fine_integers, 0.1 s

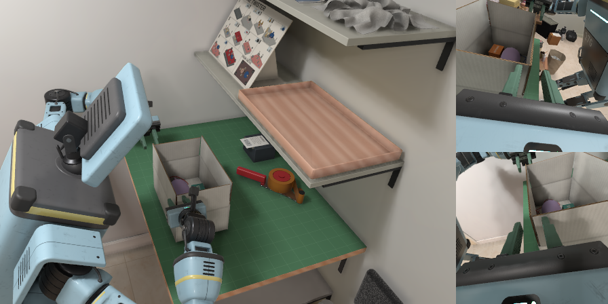R 401 -27 1025, 0 95 -32, 100 0 0, 36. L 396 303 1027, 0 -95 -32, -100 1 0, 36. Base. Camera 146 -892 1861, 35 74 -58, 92 -39 7
40148,-2656,102532,-14419,-14444,-10400,3567,39630,30319,102740,14377,-14472,10373,3577,0,0,0

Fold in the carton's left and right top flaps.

40214,316,101132,-14441,-14426,-10405,3567,39563,27347,101339,14360,-14453,10360,3577,0,0,0
